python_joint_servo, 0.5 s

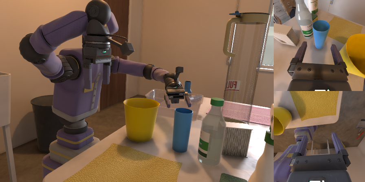R joints 140 58 -103 75 -75 116 -162, 382 -315 1006, 0 0 -100, 0 -100 0, 68. L joints 89 37 -80 86 -75 26 -31, 526 -2 892, 48 -80 -36, -87 -49 -8, 68. Torso joints 213. Camera 736 -777 1126, -44 87 -24, 89 46 5
right.servo_j([2.452, 1.009, -1.796, 1.306, -1.303, 2.021, -2.825])
right.gripper.move(0.068)
left.servo_j([1.553, 0.654, -1.402, 1.504, -1.310, 0.446, -0.542])
left.gripper.move(0.068)
torso.move(0.213)

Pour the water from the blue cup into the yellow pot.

right.servo_j([2.453, 1.011, -1.796, 1.301, -1.309, 2.025, -2.832])
left.servo_j([1.576, 0.607, -1.516, 1.508, -1.465, 0.285, -0.268])
